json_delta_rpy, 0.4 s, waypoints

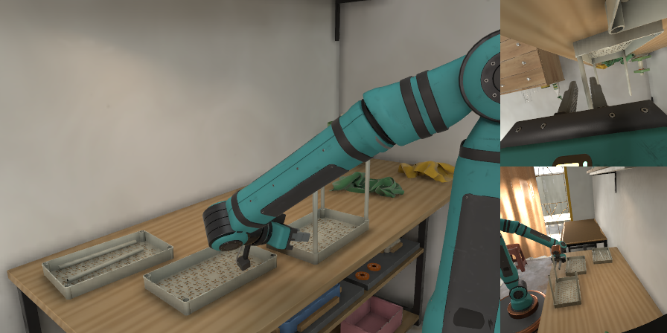R 407 -160 93, -30 -88 -38, 95 -32 1, 24. Base. Camera -16 685 518, 53 -81 -26, -84 -54 -4

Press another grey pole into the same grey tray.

{"arm": {"position": {"x": 32.1, "y": 43.2, "z": 4.5}, "rotation": {"roll": 24.0, "pitch": -6.9, "yaw": -0.4}}, "base": {"forward": -0.1, "left": -0.2, "turn_left": 0.0}}
